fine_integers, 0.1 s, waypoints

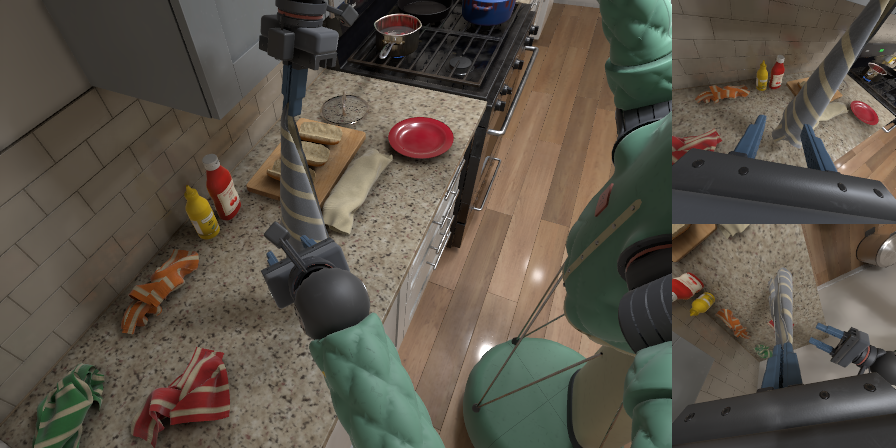R 698 175 973, 12 32 -94, -94 34 0, 2. L 664 332 811, 62 -60 -51, -68 -73 4, 49. Base. Camera 411 681 1366, 27 -58 -76, -94 -33 -8
69803,17544,97257,-16314,23243,2877,181,66360,33175,81072,22721,-8685,12765,4919,0,0,0

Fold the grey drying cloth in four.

69911,18222,97943,-16348,23301,2781,9,65752,33024,76482,21038,-9529,13466,4919,-12,-78,7
